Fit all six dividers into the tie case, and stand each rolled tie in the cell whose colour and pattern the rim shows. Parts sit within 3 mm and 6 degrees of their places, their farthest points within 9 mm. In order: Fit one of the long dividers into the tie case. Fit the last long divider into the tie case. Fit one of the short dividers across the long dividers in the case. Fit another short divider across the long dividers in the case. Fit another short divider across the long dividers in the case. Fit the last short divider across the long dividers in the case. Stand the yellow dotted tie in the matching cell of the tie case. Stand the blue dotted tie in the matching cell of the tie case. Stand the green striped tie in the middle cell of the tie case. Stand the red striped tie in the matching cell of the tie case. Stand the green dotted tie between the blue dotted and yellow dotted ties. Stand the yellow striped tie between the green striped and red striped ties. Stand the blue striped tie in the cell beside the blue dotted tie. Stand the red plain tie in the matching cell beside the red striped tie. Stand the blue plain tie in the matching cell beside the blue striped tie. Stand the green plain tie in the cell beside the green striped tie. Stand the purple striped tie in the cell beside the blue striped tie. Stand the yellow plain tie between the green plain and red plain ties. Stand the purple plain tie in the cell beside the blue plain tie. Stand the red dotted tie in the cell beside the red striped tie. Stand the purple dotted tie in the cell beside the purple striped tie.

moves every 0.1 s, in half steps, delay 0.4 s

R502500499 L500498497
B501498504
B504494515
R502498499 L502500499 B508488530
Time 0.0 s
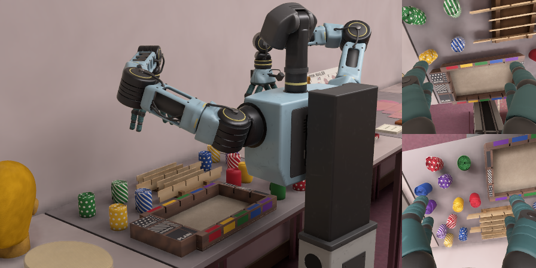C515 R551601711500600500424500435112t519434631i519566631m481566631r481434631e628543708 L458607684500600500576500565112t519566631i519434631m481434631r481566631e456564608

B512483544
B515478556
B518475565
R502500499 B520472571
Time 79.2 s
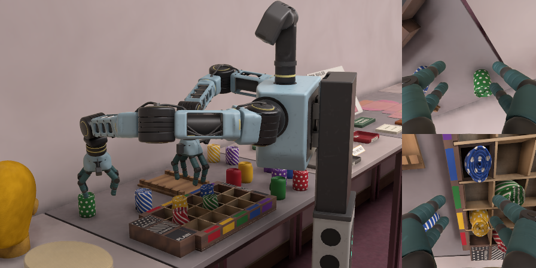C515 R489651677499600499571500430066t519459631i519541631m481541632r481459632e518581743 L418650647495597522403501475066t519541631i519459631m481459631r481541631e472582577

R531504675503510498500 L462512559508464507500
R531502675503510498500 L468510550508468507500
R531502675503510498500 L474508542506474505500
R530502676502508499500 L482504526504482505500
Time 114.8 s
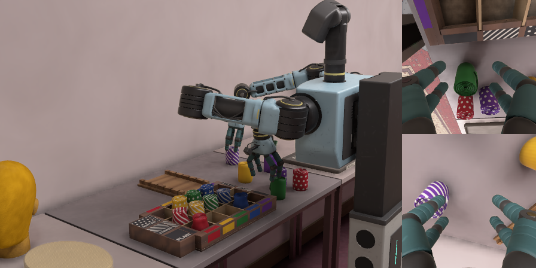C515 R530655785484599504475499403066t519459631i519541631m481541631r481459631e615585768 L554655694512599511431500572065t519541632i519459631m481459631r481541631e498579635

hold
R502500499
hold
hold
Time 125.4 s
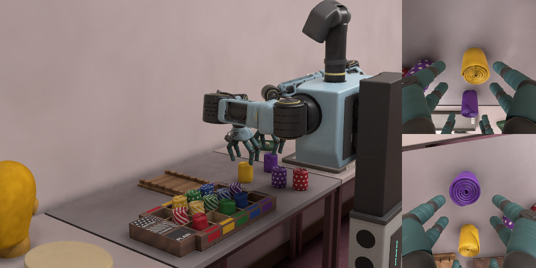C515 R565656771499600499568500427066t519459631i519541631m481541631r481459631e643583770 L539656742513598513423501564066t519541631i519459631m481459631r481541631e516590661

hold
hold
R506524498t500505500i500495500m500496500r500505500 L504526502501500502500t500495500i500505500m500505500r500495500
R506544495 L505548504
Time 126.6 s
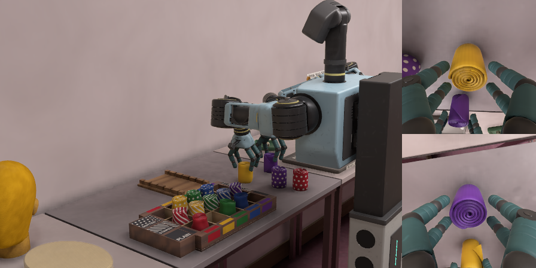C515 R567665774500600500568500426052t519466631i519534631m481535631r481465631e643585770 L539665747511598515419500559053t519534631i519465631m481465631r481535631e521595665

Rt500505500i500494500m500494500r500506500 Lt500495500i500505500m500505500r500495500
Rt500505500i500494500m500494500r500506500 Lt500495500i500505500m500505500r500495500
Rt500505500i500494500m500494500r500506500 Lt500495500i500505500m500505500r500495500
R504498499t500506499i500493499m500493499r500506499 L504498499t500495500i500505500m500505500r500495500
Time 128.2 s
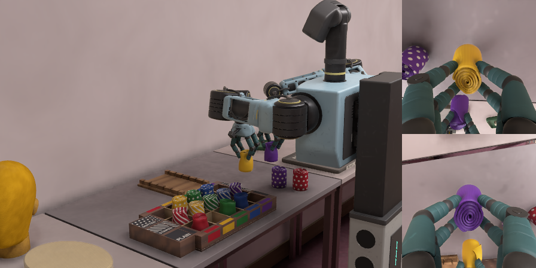C515 R568653773500600500568501426021t519483632i519520632m481520632r481480631e645582770 L539653747511598516419499559023t519516632i519477632m481481632r481519632e519588664

L503500498
Rm500492499 Li500508498
Rt500504499i500493498m500493497r500506498
Rt500506498i500491497m500492496r500508497 Lt500496499
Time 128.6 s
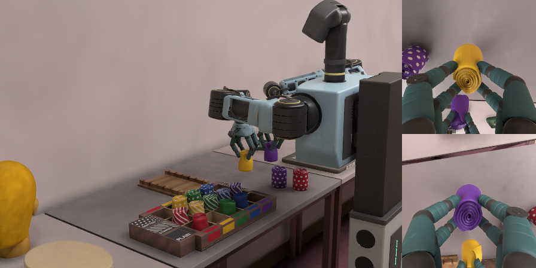C515 R568653774500600500568500426023t519481632i519520632m481518632r481479632e645582770 L539653747511598515419500559025t519518632i519476632m481483633r481518632e519588664

hold
hold
R500474487 L498474481500506500500
R496450468500498500500r500506499 L491448459500516500500
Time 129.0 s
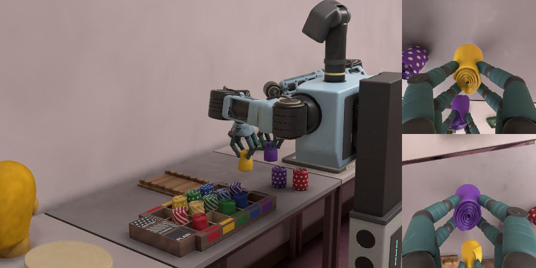C515 R568653774500600500568500426022t519481632i519520632m481515633r481478632e645582770 L539653747511598515419500559022t519517631i519478631m481484632r481517632e519588664

R485438431 L481438419500532500500
R476444397500496500500 L470446382500548500500
R468462370500496500500e428472502 L463462357500560500500
R467476359499494498500r500507498e414470500 L458478343499564498500
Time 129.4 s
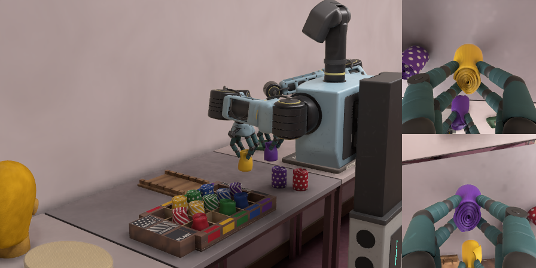C515 R567653773500600500568500426019t519482631i519517631m481514632r481480631e645582770 L539652746511598515420500559022t519516631i519478631m481484632r481517631e519588663

R466488354497494500500e401470496 L458486340497566500500
R466492354497494500500e389472490 L460492339497568500500
R465494353498494501500e378474483 L460492339497568500500
R467494352498494501500e371476473 L460494339497568500500
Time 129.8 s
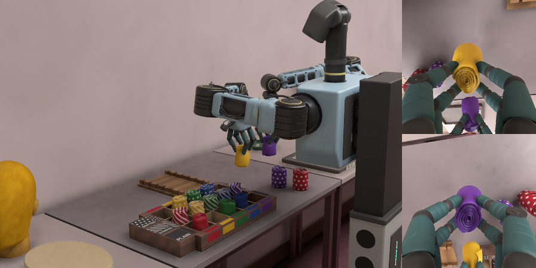C515 R564643760500600501569501427019t519482631i519517631m481514631r481479631e642578770 L535643730514598514434499575022t519516631i519478631m481484632r481517631e506582650

R465494350498494501500e365478462 L460494339496568501500
R465494350497494500500e364480451 L460494339496570501500
R465494350 L460492339497570500500
R465494350497496500500 L461492338497568500500
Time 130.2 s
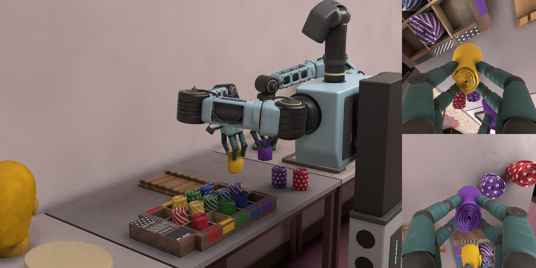C515 R557641736500600501571501430019t519482631i519517631m481514631r481480631e628573769 L527641705518598508466498594022t519516631i519478631m481484632r481517631e495582628

R463494350498494501500 L463492340498568501500
R464496348498494501500 L461494341498568501500
R465510353497494502500 L461500341496568501500
R468528360 L462514345496566501500
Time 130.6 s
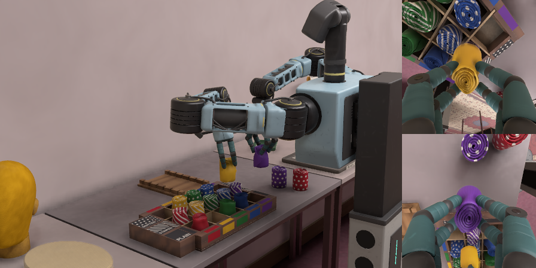C515 R551640713500600501573501432019t519483631i519517631m481514631r481480631e609569763 L519640679519598501503499600022t519516631i519478631m481484632r481517631e493583605

R476562390497496502500 L469546368496556501500
R484590424 L476580397497544500500
R492606460498498501500 L487602437497528500500
R498604484 L495606471
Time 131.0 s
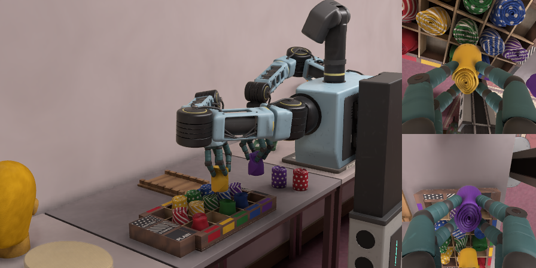C515 R544639689500600501575501434019t519483631i519517631m481514631r481480631e589568750 L512639653517598494539498592022t519516631i519478631m481484632r481517631e499585580

R499588496 L501594489
R503568500 L505576496
R504544499 L504548499
L504524499
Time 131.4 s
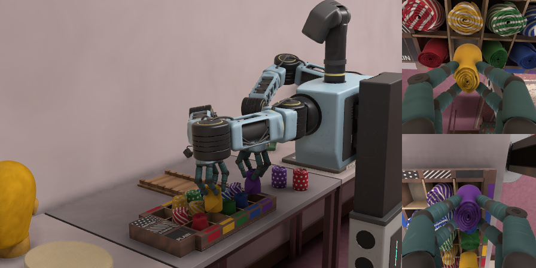C515 R540651674500600501576500436019t519483631i519517631m481514631r481480631e578573738 L507649634515598489562499578022t519516631i519478631m481484632r481517631e508589565

hold
hold
hold
hold
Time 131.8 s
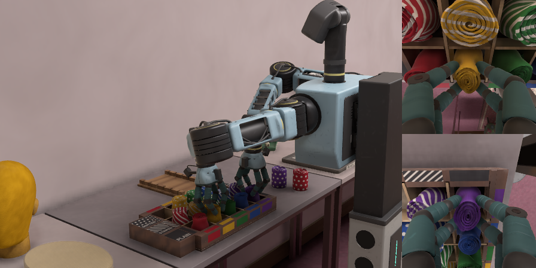C515 R540663673500600500577500436019t519483631i519517631m481514631r481480631e576579736 L507663633515598488564500577022t519516631i519478631m481484632r481517631e508591566

hold
L504500502
hold
L502500503
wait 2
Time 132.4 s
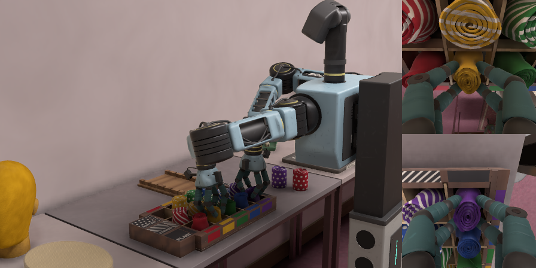C515 R540664673500600500577500436019t519483631i519517631m481514631r481480631e575580736 L507664633515598488564500577022t519516631i519479631m481484632r481517631e508591566

hold
R503500500t500504499i500494499 Lr500494498
Rt500498500i500501500m500501500r500500499 L506498501t500503500i500500499m500499499r500501499
R503498500t500486501i500514501m500516501r500488501 Lt500515501i500489500m500486500r500514500
Rt500478500i500522500m500525500r500480500 Lt500523500i500482500m500477499r500523500
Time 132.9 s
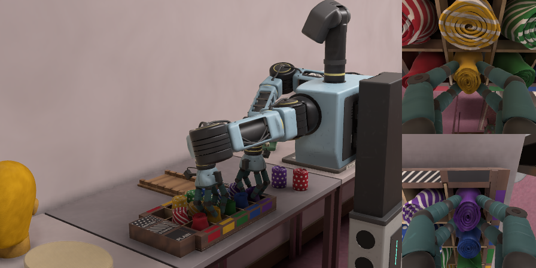C515 R540664673500600500577500436019t519483631i519517631m481514631r481480631e575580736 L506664633515598488564500577022t519516631i519479631m481484632r481517631e508591566

Rt500479499i500522499m500525499r500480500 L503498500t500522500i500481500m500477499r500522500
R504496502t500487499i500515499m500516498r500487499 L503494500t500513499i500488499m500485499r500515499
R504478502t500495499i500507499 L503476500r500507499
R506458505 L506454505i500498500
R513436520m500501500 L523436523500490500500
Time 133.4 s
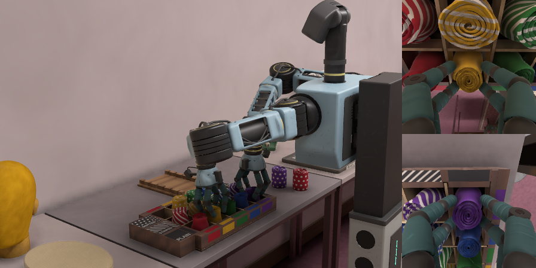C515 R539664673500600500577500436040t519471632i519527632m481525632r481471632e575580736 L507664633515598488564500577041t519528632i519471631m481474632r481527632e508591566

R523424543500498500500 L547432547500478500500e473486531
R540434578 L574450580500466500500e452486562
R554452613 L595472604500454500500
R562470634500496500500 L609492618499448498500
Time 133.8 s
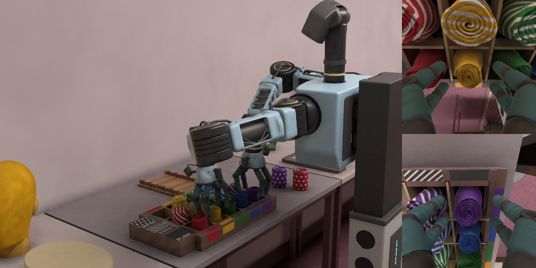C515 R540661673500600500577500436066t519459631i519541631m481541631r481459631e576578737 L507660633515598488564500577066t519541631i519459631m481459631r481541631e508591566

R567478643e608486588 L615502623499444498500
R570482643502496499500e617490579 L619508625502444499500
R570484643e625498571 L619510625502442499500
R570484643502496499500e631506558 L619510625502442499500
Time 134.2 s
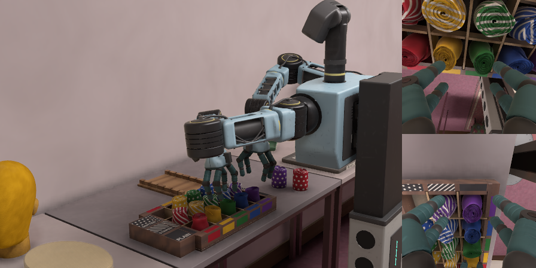C515 R544650683499600500577500436066t519459631i519541631m481542631r481459631e585572747 L516652644516598491551500586067t519541631i519459631m481459631r481541631e502588574

R570486643e634512546 L619510625502442499500
R571486645502496499500 L620510627503444498500
R571486645 L620508627503444498500
R571486645502496499500 L620508627503442498500
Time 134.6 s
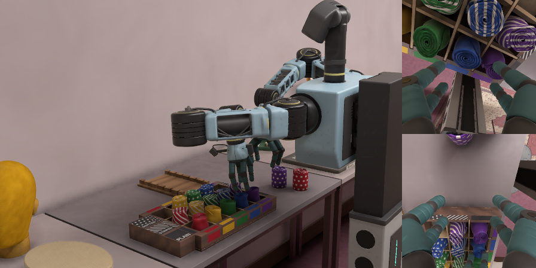C515 R554647706499600500578501438066t519459631i519541631m481542631r481458631e606570762 L533652664517598495523501597067t519541631i519459631m481459631r481541631e493589598

R570486643 L619510625502442499500
R570486643502496499500 L617510627503442500500e568510632
R568486642 L616510625504444499500
R565488634503496498500 L611510619504446499500
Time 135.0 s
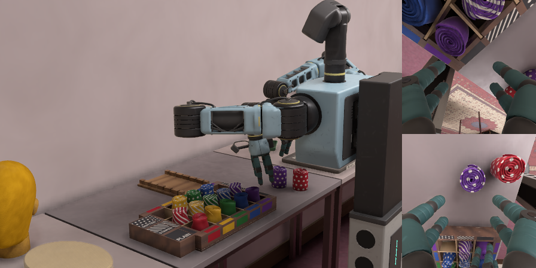C515 R565644729499600499579500439066t519459631i519541631m481542631r481458631e632573769 L552653684518598501491501600067t519541631i519459631m481459631r481541631e495590627

R561488622 L604510609504450499500
R553490605 L588510594504458499500
R543492586502498499500 L571510576503466498500
R529496558 L546508550502478499500
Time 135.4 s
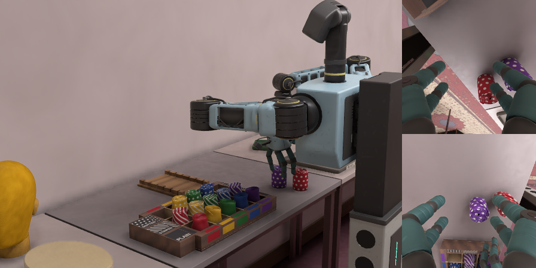C515 R575641752499600499581501441066t519459631i519541631m481542631r481458631e654579767 L570655704517598506460501592067t519541631i519459631m481459631r481541631e506592651

hold
hold
L504502502503498500500
hold
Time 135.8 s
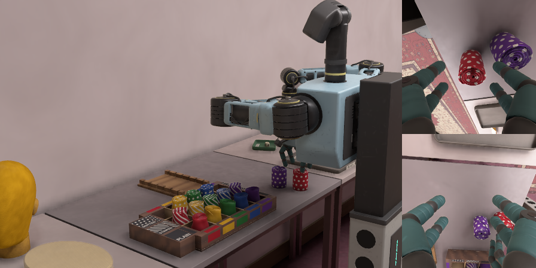C515 R584639769499600500582500442066t519459631i519541631m481542631r481458631e663583764 L585656720515598511439500579067t519541631i519459631m481459631r481541631e521594665

hold
hold
L504526505t500495500i500505500m500505500r500495500
L505548506
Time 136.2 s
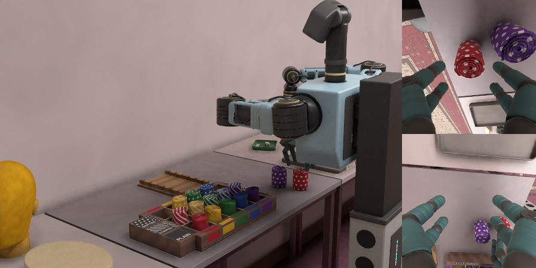C515 R585639773500600500582500443066t519459631i519541631m481542631r481458631e664584764 L588656723514598512435500576067t519541631i519459631m481459631r481541631e525594667

L504556505t500495500m500505500r500495500
L502548503t500495500i500505500m500505500r500495500
L503532500t500495500i500505500m500505500r500495500
Lt500495500i500505500m500505500r500495500
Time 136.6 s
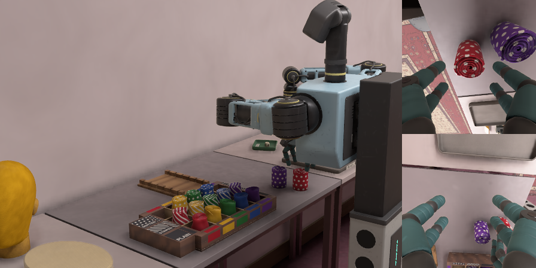C515 R585639773500600500582500443066t519459631i519541631m481542631r481458631e664584764 L588657723514598513435500576065t519541631i519459631m481459631r481541631e525594667

Lt500495500i500505500m500505500r500495500
Lt500495500i500505500m500505500r500495500
Lt500495500i500505500m500505500r500495500
Lt500495500i500506500m500505500r500495500
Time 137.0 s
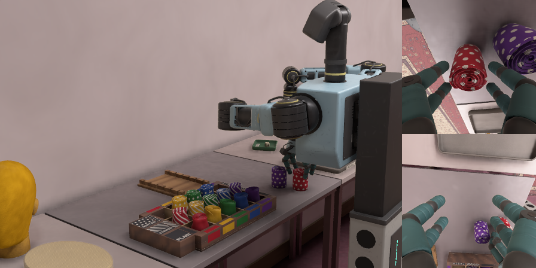C515 R585639773500600500582500443066t519459631i519541631m481542631r481458631e664584764 L588665724514598513435500576053t519534631i519465631m481465631r481535631e526598668

Lt500495500m500505500r500495500
Lt500495500i500506499m500505500r500495500
Lt500495500i500506499m500505500r500495500
L503498500t500495500m500505500r500495500
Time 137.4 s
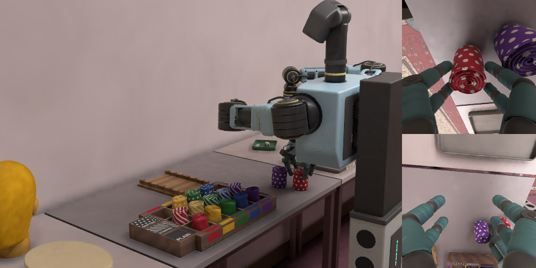C515 R585639773500600500582500443066t519459631i519541631m481542631r481458631e664584764 L588666724514598513435500576044t519529631i519469632m481471631r481530631e526598668

L503484500t500495500i500506500m500505500r500495500
L503466500t500494500m500506500r500495500
L503440500t500494500i500506500m500506500r500494500
L503426500t500493499i500507499m500507499
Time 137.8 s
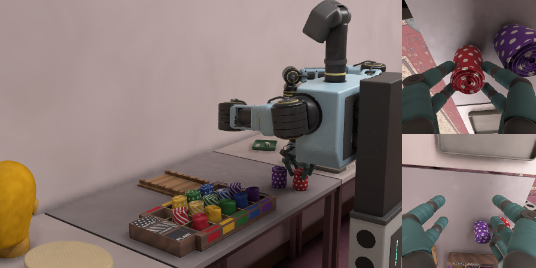C515 R585639773500600500582500443066t519459631i519541631m481542631r481458631e664584764 L588666724514598513435500576036t519525631i519473631m481474631r481526631e526598668

L504440499t500493499i500507499m500507499r500494499
Lt500497499i500507499m500507499r500493499
Li500507499m500507499
L503498500i500502499m500507499r500493499
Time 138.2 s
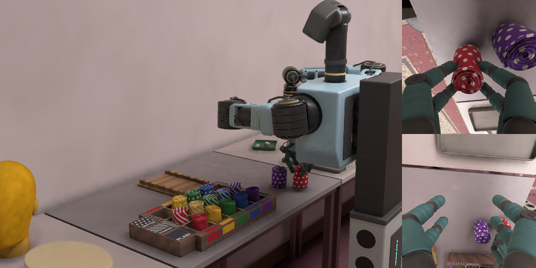C515 R585639773500600500582500443066t519459631i519541631m481542631r481458631e664584764 L588661724514598513435499576030t519521632i519475632m481477632r481523632e525596668

Lm500508499r500493499
L503500500t500498499
L498484497500502500500m500503499r500493499
L487454490500506500500t500496499i500506499m500507498r500494498
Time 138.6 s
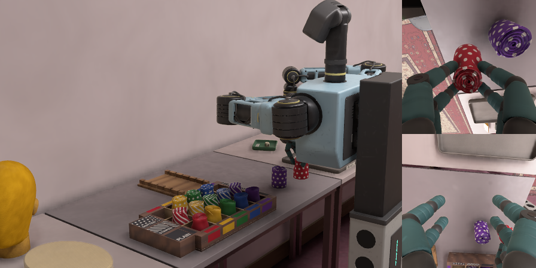C515 R585639773500600500582500443066t519459631i519541631m481542631r481458631e664584764 L588653724514598513435499576027t519520632i519477632m481480632r481520632e525593668

L461432472500514500500t500495499i500508498m500509497r500493497
L428430449500526500500
L397446428500536500500
L377466415498544501500
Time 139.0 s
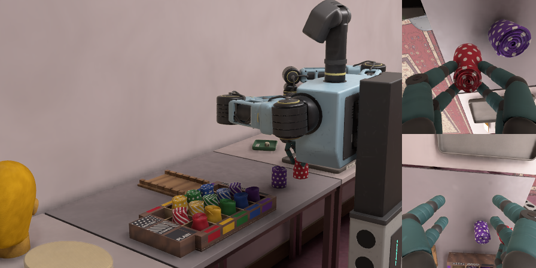C515 R585639773500600500582500443066t519459631i519541631m481542631r481458631e664584764 L588653723514598513435500576028t519520631i519476632m481481633r481518632e525592668

L368484407498546501500
L367492406498548501500
L366498404497548500500
L366498404497548502500
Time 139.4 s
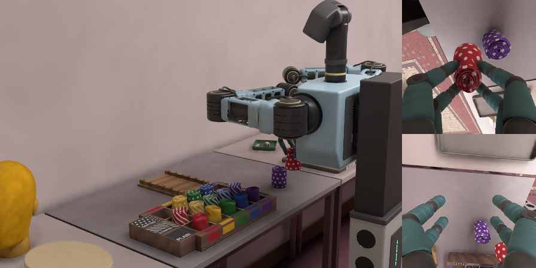C515 R586639773500600500582500443066t519459631i519541631m481542631r481458631e664584764 L578642717516598512444499583025t519519631i519478631m481482632r481517631e515588660

L366498404497548502500
L366498404497548502500
L366498404498548501500
L366498404497548500500
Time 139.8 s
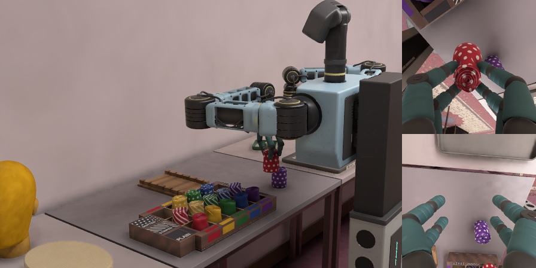C515 R585639773500600500582500443066t519459631i519541631m481542631r481458631e665584764 L556640702518598508467499594024t519519631i519478631m481483632r481517631e500588640

L366498404498548501500
L367498403497548502500
L366498404497548502500
L366498404498548501500
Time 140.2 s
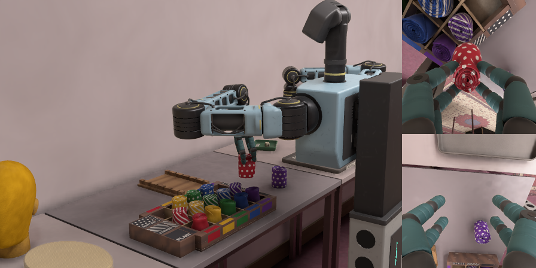C515 R585639773500600500582500443066t519459631i519541631m481542631r481458631e665584764 L534639687519598502493499600024t519519631i519478631m481483632r481517631e493589617

L366498404498548501500
L364498402498548501500e518496435
L364502402498548501500e517494449
L367510403498548501500
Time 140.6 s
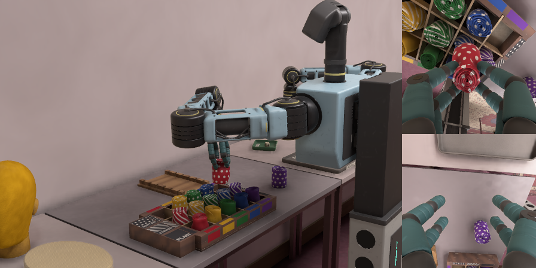C515 R585639773500600500582500443066t519459631i519541631m481542631r481458631e665584764 L512639672519598497519499598024t519519631i519478631m481483632r481517631e493590598

L379534411497544502500
L401568427498536504500
L433596448498526504500
L464610470t500496499
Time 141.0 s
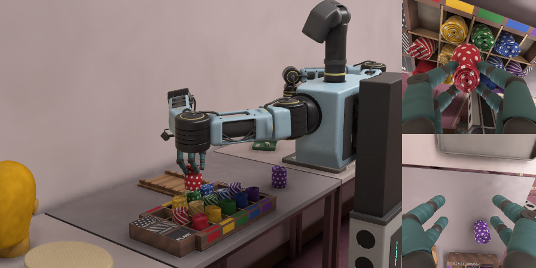C515 R585639773500600500582500443066t519459631i519541631m481542631r481458631e665584764 L489638657518598492544499590024t519519631i519478631m481483632r481517631e497589586

L486604485
L499588496
L503564498
L504538499
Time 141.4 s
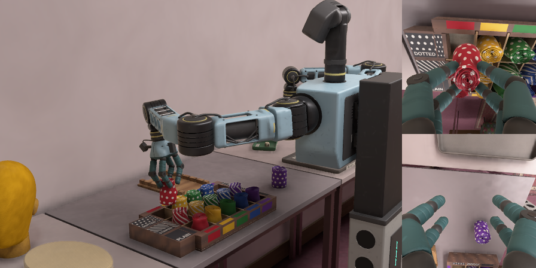C515 R585639773500600500582500443066t519459631i519541631m481542631r481458631e665584764 L471647645516598489562499578024t519519631i519478631m481483632r481517631e498590582

L504518499500500500500
hold
hold
hold
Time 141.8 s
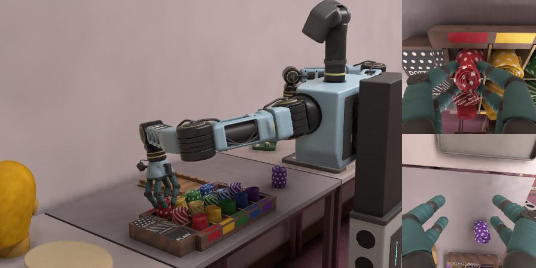C515 R585639773500600500582500443066t519459631i519541631m481542631r481458631e665584764 L469661643515598488564500577023t519518631i519478631m481483632r481517631e498594583

R499508486 L503498500i500505499
R493516468500502500500 L503496500t500503500i500499500m500500499r500501500
R484526447500504500500e459480516 Lt500515501i500489501m500486500r500514501
R479532430 Lt500522500i500482500m500478499r500523500
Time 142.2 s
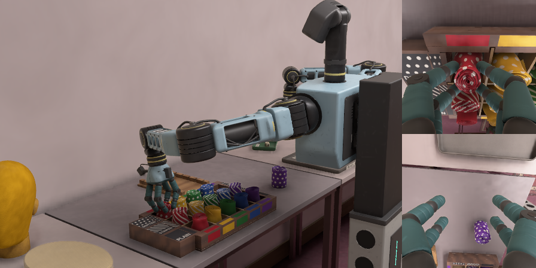C515 R585639773500600500582500443066t519459631i519541631m481542631r481458631e665584764 L469664643515598488564500577023t519518631i519478631m481483632r481517631e498595583

R475536418500504500500 Lt500520499i500482499m500478499r500523499
R473540410498504501500 L504494499t500512499i500488499m500485499r500515499
R470544405498506501500 L506472501t500504499m500493499
R470544402498506501500 L506446501501496502500r500502500
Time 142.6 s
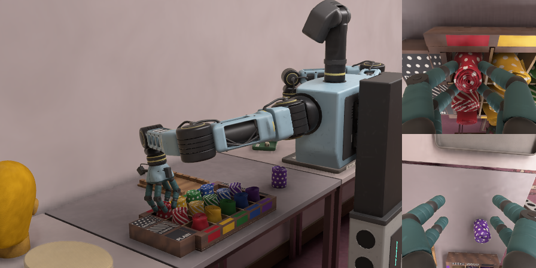C515 R584641769500600500581500442066t519459631i519541631m481542631r481458631e663584764 L469663643515598488564500577031t519522632i519476631m481480632r481520631e498595583

R470542405498506501500e403478522 L516420498504470505500
R473540410498506501500e399480517 L527404492506440511500
R476536420e397482511 L540412487507408515500
R480532427498504501500 L549424485506386521500
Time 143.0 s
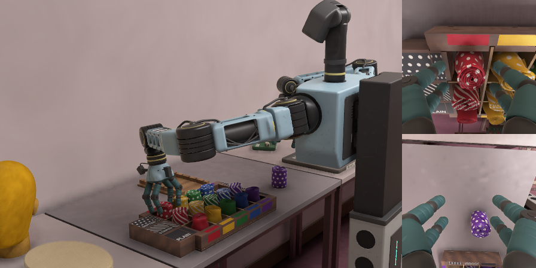C515 R579647755500600501580500440066t519459631i519541631m481542631r481458631e657582767 L469662643515598488564500576066t519541631i519459631m481460631r481541631e498594583

R482528438 L555438486504374522500
R485524451498502501500 L553448487501376522500
R493516468498502501500 L540466492499410516500
L525482496499448508500
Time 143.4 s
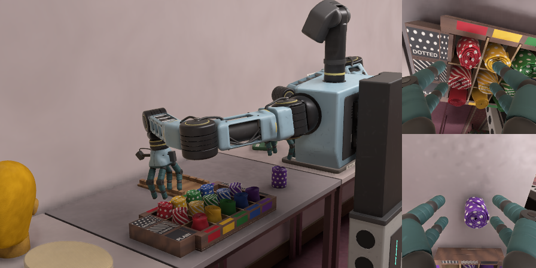C515 R573653741500600501578500437066t519459631i519541631m481542631r481458631e644579770 L472649642512599494543501591066t519541631i519459631m481459631r481541631e501591576

R501504494
hold
hold
hold
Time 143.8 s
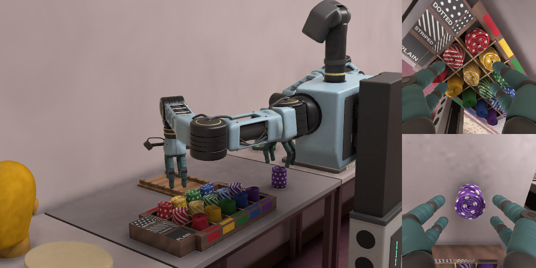C515 R570657732500600500577500436066t519459631i519541631m481542631r481458631e635579770 L479640640501600500478500598066t519541631i519459631m481459631r481541631e506588568

R505522504t500506500i500495500m500495500r500505500
R505542504
R505552504i500495500m500495500r500505500
R504546502t500505500i500495500m500495500r500505500
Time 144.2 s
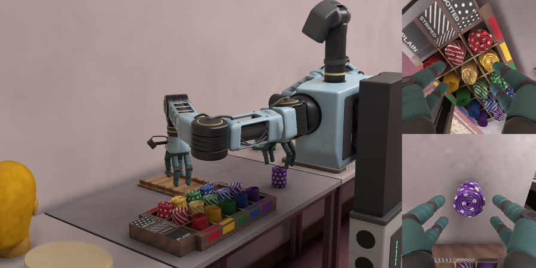C515 R570657731500600500577500436066t519459631i519541631m481542631r481458631e634579770 L480639640500600500470500595066t519541631i519459631m481459631r481541631e507588567

R504530502t500505500i500495500m500495500r500505500 L503500500
Rt500505500i500495500m500495500r500505500
Rt500505500i500495500m500495500r500505500
Rt500505500i500495500m500495500r500505500
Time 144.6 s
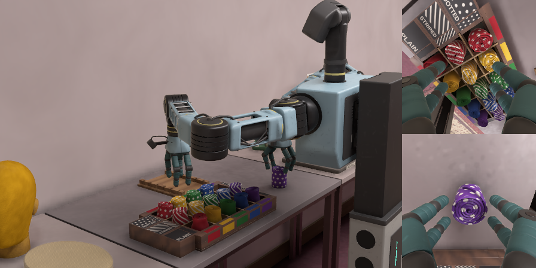C515 R570663731500600500577500436056t519464631i519537631m481537631r481463631e633581770 L480639640500600500470500595066t519541631i519459631m481459631r481541631e507588567

Rt500505500i500495500m500495500r500505500
Rt500505500i500495500m500495500r500505500
Rt500505500i500495500m500495500r500505500
Rt500505500i500495500m500495500r500505500
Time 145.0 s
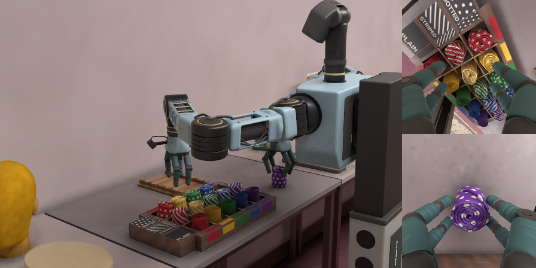C515 R570666731500600500577500436046t519470631i519532631m481532631r481468631e632582770 L480639640500600500470500595066t519541631i519459631m481459631r481541631e507588567

Rt500505500i500495500m500495500r500505500
R506498501t500505500i500494500m500495500r500505500
R506484501t500505500m500494500r500505500
R506466501t500505500i500494500m500494500r500506500
